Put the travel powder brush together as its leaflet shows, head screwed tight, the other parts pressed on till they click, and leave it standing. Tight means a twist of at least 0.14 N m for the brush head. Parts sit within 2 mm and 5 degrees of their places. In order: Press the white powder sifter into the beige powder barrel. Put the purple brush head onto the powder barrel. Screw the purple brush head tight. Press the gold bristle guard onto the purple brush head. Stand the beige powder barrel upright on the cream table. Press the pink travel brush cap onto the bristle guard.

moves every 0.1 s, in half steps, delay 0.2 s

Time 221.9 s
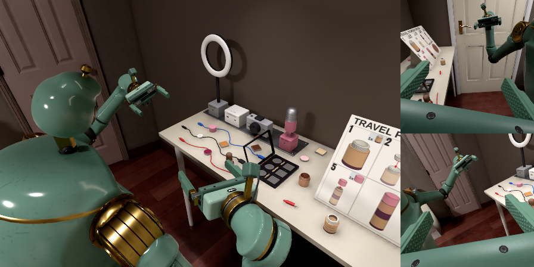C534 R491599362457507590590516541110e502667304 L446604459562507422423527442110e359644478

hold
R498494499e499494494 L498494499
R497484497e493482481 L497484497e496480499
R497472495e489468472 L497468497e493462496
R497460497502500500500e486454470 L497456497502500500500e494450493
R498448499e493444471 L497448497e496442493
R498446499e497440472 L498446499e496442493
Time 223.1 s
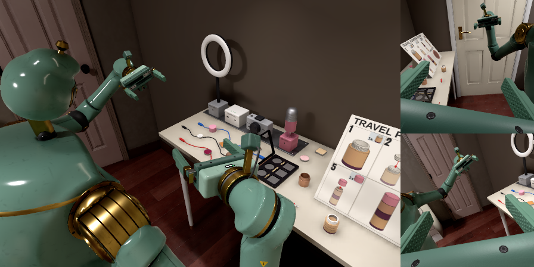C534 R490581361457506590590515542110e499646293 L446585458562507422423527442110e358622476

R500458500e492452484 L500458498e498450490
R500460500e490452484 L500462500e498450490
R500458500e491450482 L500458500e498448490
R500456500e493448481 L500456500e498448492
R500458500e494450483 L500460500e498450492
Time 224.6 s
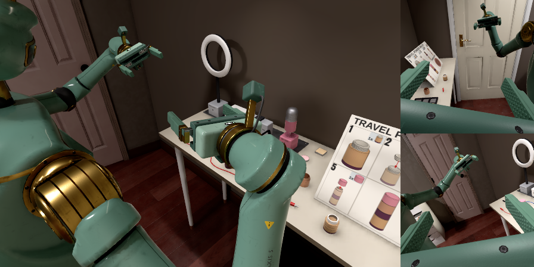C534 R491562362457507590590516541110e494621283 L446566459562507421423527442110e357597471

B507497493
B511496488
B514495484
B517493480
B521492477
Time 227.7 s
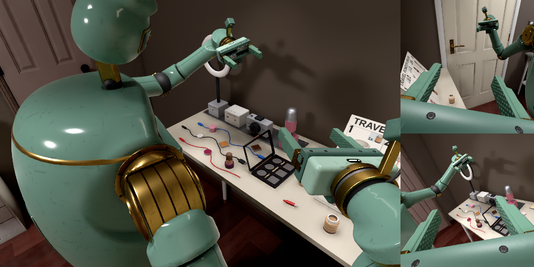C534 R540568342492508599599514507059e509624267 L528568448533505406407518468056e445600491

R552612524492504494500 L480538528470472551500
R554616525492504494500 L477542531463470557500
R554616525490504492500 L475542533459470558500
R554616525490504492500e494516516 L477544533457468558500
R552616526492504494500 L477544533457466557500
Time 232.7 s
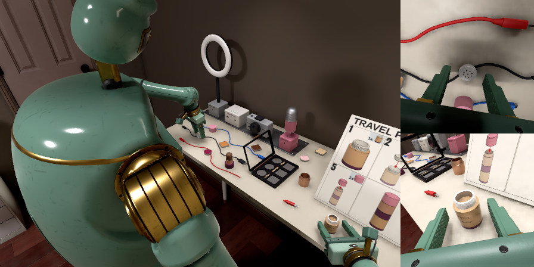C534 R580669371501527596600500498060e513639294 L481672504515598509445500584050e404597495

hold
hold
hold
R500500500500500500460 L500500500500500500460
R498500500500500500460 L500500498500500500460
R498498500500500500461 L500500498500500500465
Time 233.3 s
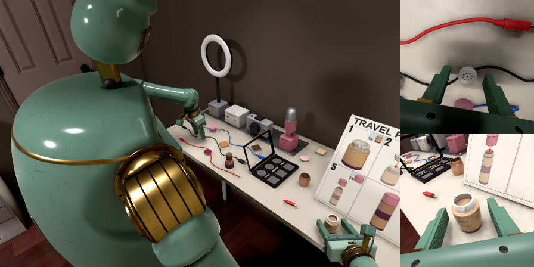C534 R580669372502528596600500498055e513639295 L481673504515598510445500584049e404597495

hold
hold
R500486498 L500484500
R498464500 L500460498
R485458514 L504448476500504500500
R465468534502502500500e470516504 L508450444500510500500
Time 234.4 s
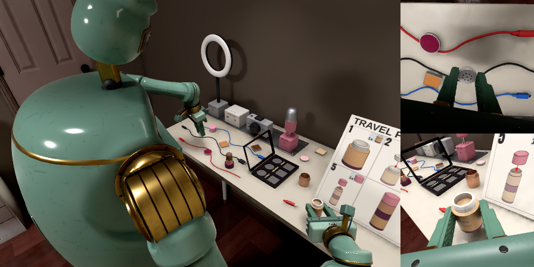C534 R569661383503528596600500497036e504643295 L484659487515598509454499589026e406595496

R405492595500502502500e439520545 L548464372500524500500
R406494592500502502500e441518550 L561472377498524500500
R409498589500504500500e439514553 L573478382498524500500
R424504573e446510547 L585486389500524500500
R446510553 L593490398500524498500
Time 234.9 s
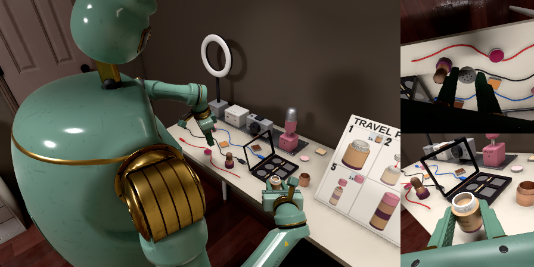C534 R544660408506527596600500494036e488649306 L496649454517598505474500597026e428604493

R468526529500500500500 L599496402500524498500
R486540512 L602502408500522498500
R496536501 L587510422500518498500
L564516444498514499500
L537528468497510497500
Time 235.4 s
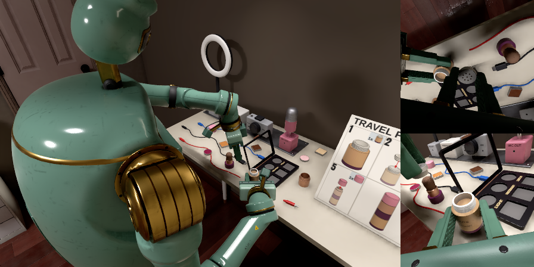C534 R531666421507528596600500493036e479651314 L523648425517599501497499600026e466608473

L515542486e494538475
L501538498500500498500
R500500500 L497520503
L499506502
hold
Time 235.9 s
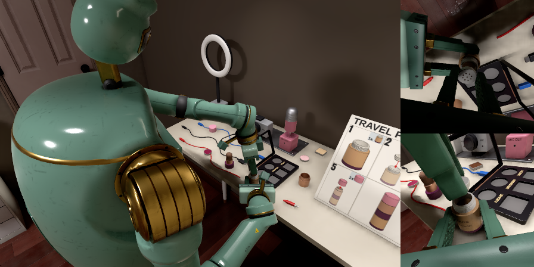C534 R531667420507528596600500493036e478651314 L530655419518598499503500600026e468614467

hold
R500500498
R500504500 L498502500
R500508500 L500504500
R498508500 L500504500
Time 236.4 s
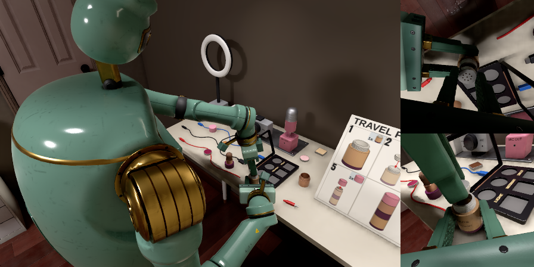C534 R531667420507528596600500493036e479651314 L530656419518598500502500600026e468614467

R498508500 L500504500
R500508500 L498504500
R500506500
hold
hold
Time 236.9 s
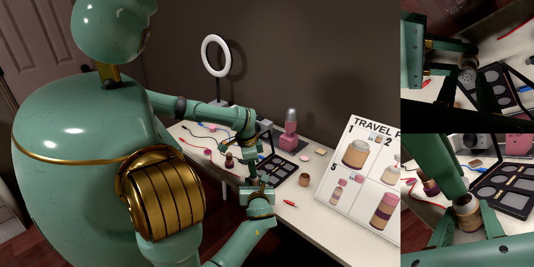C534 R531670421507528596600500493036e479651314 L530657419518598500502500600026e467615467

L500502500
L500506500
L502508500
L502510500
L500510500
L500510500
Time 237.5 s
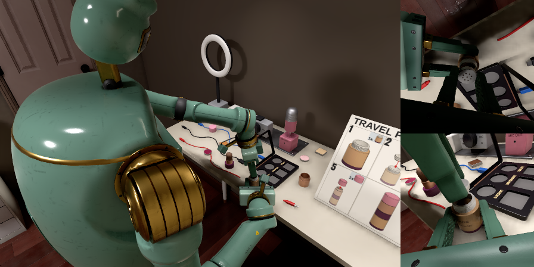C534 R531670421507528596600500493036e479651314 L530658419518598500502500600026e467615467

L500512502
L500510500
L500506500
hold
hold
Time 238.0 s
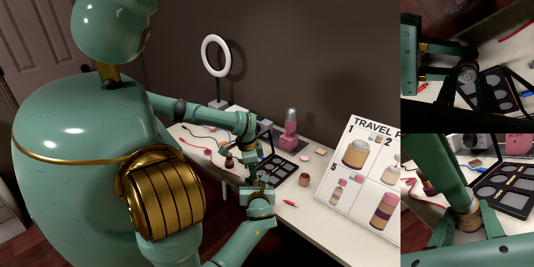C534 R531670421507528596600500493036e479651314 L531662420518598500502500600026e466617466

hold
L500502498
L500506498
L500510500
L500514500
L500518500
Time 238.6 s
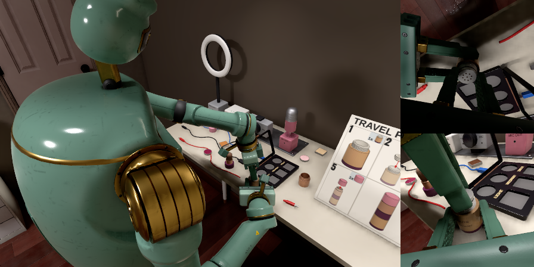C534 R531670420507528596600500493036e479651314 L531662420518598500502500600026e466617466

L500520500
L500522500
L500518500
L500514500
L500510500
L500504500
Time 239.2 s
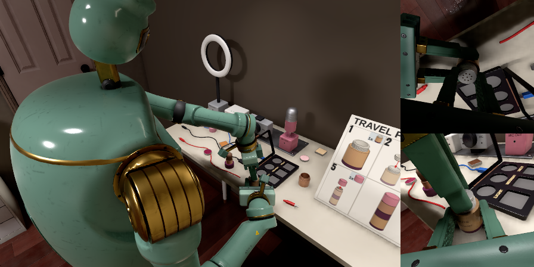C534 R531670420507528596600500492036e479651314 L531663419518598500503500600026e466618466

L500500500
L500496500
L500494500
hold
hold
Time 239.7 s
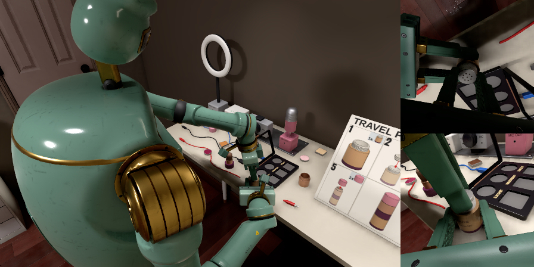C534 R531670420507528596600500493036e479651314 L531662419517598500502500600026e466617466

L500500500
hold
hold
hold
L500498500500500500534
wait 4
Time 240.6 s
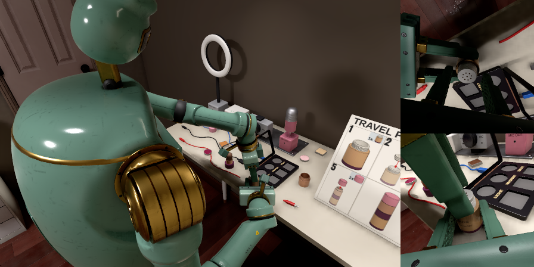C534 R531670420507528596600500493036e479651314 L531662420517598500503500600059e466617466

L496480499
L494452500
L482440503
L467444507501504504500
L440450515500508508500
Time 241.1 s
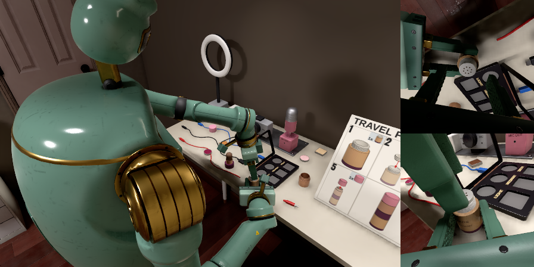C534 R531670420507528596600500493036e479651314 L529654420518598500502500600060e467613469

L413454524501510510500
L407460540501514512500
L420468560502516514500e447466557
L455482582502516516500e446476547
L489496602502514516500e451486535
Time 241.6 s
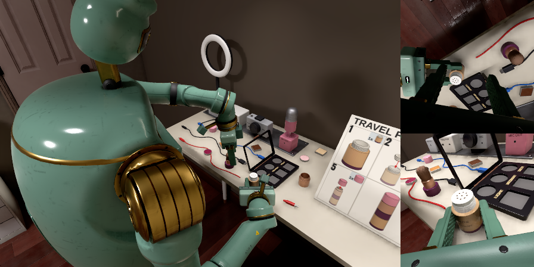C534 R531670420507528596600500493036e479651314 L510643428510599499513500599060e458603483

L508522595502512514500
L511548576502510510500
L508556546
L503546520502502501500
L501530504
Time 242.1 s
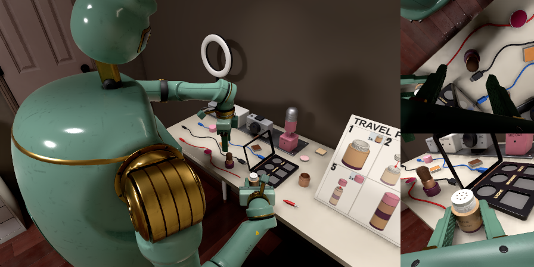C534 R531670420507528596600500493036e479651314 L509649448500600499522501598060e449604487

hold
hold
hold
L506522500
L510546499
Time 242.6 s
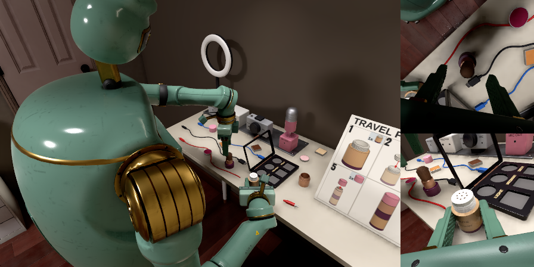C534 R531670420507528596600500493036e479651314 L509654449500600500523500597060e448608486

L508558498
L504556499e491540480
L502552500
L500546500
L500536498
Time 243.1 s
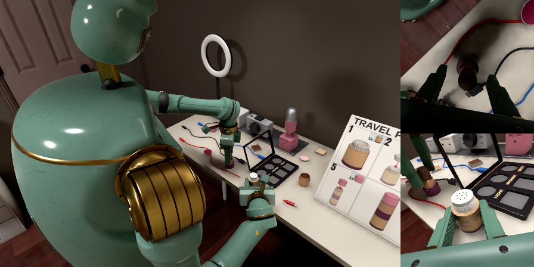C534 R531670420507528596600500493036e479651314 L511666449500600500523500597060e447615482

L500524498
L500512500
L500504500
hold
hold
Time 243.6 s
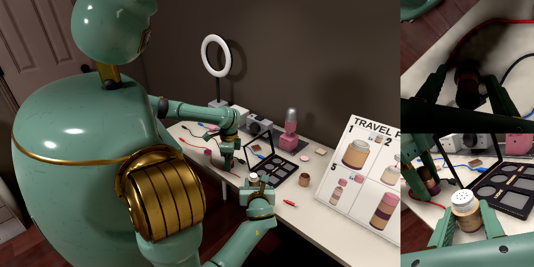C534 R531670420507528596600500493036e479651314 L511673449500600500523500597060e446619479

L500500500500500500460
L500500500500500500460
L500498500500500500460
L500498500500500500490
L500484500500500500490
L498460499500500500490
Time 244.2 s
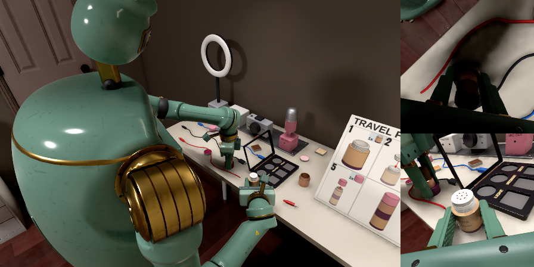C534 R531670420507528596600500493036e479651314 L511673449500600500523500597037e446619479

L485438489500496500500
L466428474500488500500
L458426457500482502500
L465428445499480502500
L500442434499476502500
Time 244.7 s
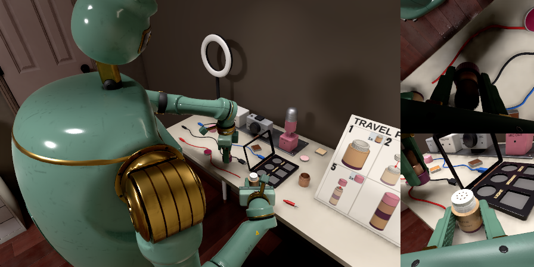C534 R531670420507528596600500493036e479651314 L508662447501600500519499598037e446613483

L549462425499474502500e586478464
L587480422499474502500e603488436
L605492426500474500500e600494423
L598504438500478498500e580502424
L575516454500484498500
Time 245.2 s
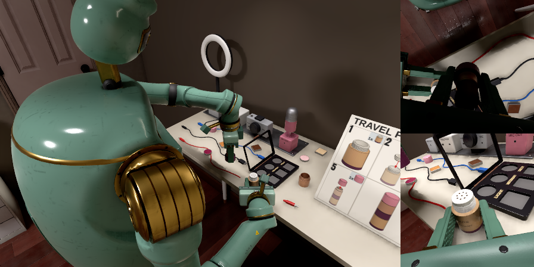C534 R531670421507528596600500493036e479651314 L517649428499600500495500600037e468605474

L547528474
L520542489499496496500
L503540497
L498522500
hold
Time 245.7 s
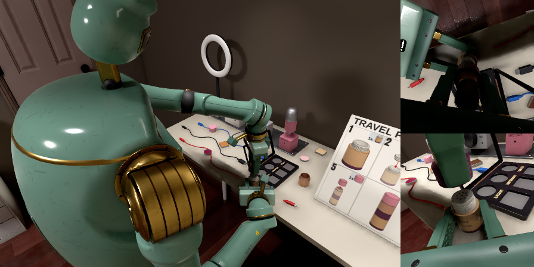C534 R531670421507528596600500493036e479651314 L530656419499600500484500599037e474609464

hold
hold
L500504500
L500510500
L500510500501500504500
L500508500500500508500
